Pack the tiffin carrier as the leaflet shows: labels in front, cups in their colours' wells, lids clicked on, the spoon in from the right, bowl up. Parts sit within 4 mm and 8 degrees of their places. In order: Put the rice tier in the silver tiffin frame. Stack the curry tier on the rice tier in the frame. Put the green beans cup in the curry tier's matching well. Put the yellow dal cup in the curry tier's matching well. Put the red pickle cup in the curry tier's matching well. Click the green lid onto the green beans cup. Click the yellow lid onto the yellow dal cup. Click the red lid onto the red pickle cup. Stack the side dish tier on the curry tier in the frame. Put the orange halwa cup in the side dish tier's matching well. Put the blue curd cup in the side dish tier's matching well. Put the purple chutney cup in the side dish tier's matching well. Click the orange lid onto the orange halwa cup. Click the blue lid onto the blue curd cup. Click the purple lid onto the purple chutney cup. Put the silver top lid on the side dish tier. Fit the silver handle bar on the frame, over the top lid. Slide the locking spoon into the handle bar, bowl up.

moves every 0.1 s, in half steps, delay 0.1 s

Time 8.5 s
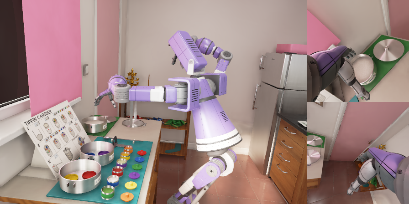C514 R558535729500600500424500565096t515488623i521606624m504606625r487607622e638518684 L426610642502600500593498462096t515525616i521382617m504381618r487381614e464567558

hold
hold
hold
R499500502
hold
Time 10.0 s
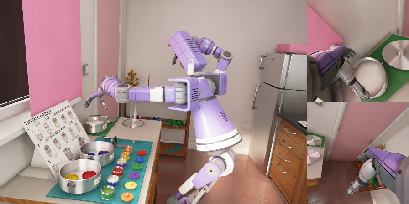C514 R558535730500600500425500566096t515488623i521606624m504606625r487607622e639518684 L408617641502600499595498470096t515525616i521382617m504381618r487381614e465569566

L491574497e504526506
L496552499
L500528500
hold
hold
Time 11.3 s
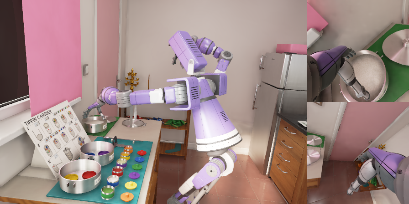C514 R559535729500600500425500566096t515488623i521606624m504606625r487607622e639518684 L406635641502600500596498472096t515525616i521382617m504381618r487381614e466577569

L500536500
L500528500
L500516500
hold
hold
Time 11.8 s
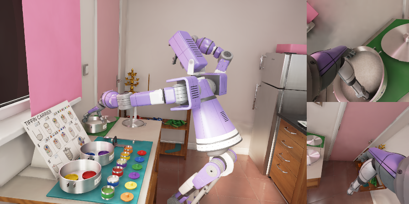C514 R559535729500600500425500566096t515488623i521606624m504606625r487607622e639518684 L406642642502600500596498472096t515525616i521382617m504381618r487381614e467581571

L501504498t500503498i500497498m500497498r500498498
L503506499t500508493i500492493m501491493r500492494
L503506499499500497500t500510491i500489490m501490491r500491493
L503506499t500510491m501487489r500491493
L503504499499500496500t500513489m500484488
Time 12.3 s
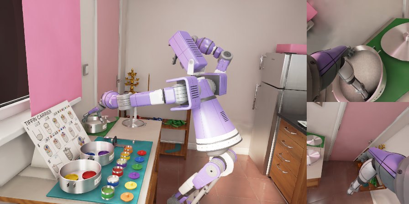C514 R559535729500600500425500566096t515488623i521606624m504606625r487607622e639518684 L406643641502600500596498472096t514525615i521373609m504379613r488375609e467581570

L503502499t501516487m500483489r499492494
L503502499499500497500t501519485i500497499m500483489r499492494
L503502499499502497500t502522482i500497499m500482489r499492494
Lt502525480m499482489
L501500498t502527477m499481488r498492494
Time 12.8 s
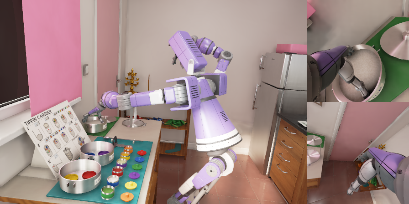C514 R559535729500600500425500566096t515488623i521606624m504606625r487607622e639518684 L407643641504600499596496472096t514522616i521370607m505375610r488372606e467581571

L500486500t502529474i501498498m499481487r498491494
L503466503501500498500t502532471m499480487r498491493
L514440515500496500500t504533469m499479486r498490493
L528424529500494500500t505534467m499478485e494462511
L541418542500492500500t507534466r497490492e497458520
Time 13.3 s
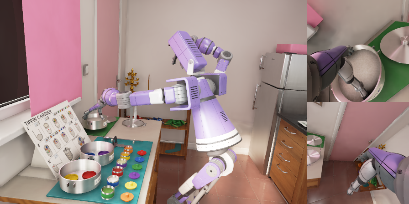C514 R558535729500600500425500566096t515488623i521606624m504606625r487607622e639518684 L409635643505600499596495474096t512522615i521371607m505374610r488372606e467579570

L546414546500490500500t508535466m498477484r497489492e500460530
L549412549498490499500t509535465r497489491e505458535
L549412549498490499500t510535465m498476483r497488491
L549412547498492499500t510535465m498476482
L549410542500494500500t511535464m498475481r496487490
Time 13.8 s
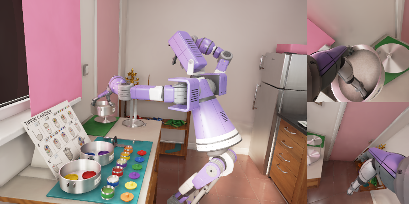C514 R558535730500600500425500566096t515488623i521606624m504606625r487607622e639518684 L421613655505600499598495483096t512522616i521370607m505374611r488372606e467568578

L551410541t511535464i501498498
L554414540t512535464m497474480
L561418543498502499500t513535464r496486489
L568426543498504499500m497473479e523456544
L577440542500506500500m498473478r496485488e522462535
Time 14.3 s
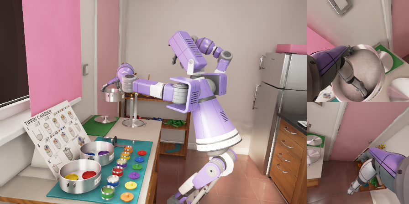C514 R558535729500600500425500566096t515488623i521606624m504606625r487607622e639518684 L437591667506600499599494484096t515521616i521370606m504373611r488372606e471558589

L585454542500506500500e524470536
L591470542499508497500t511536463m498473477r496485487
L596480542499510497500i501498500r496484487
L594492539500508500500i501499500
L589502535500508500500m497473477r495484486
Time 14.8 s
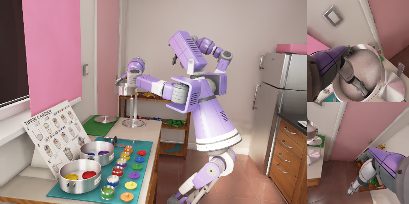C514 R558535730500600500425500566096t515488623i521606624m504606625r487607622e639518684 L461582679506600499597494478096t515521616i521369606m504372610r488371606e477551599

L569512528r495484486
L545516518500504500500r495483486
L521512507r495483485
hold
L500496500i501500500r495482485
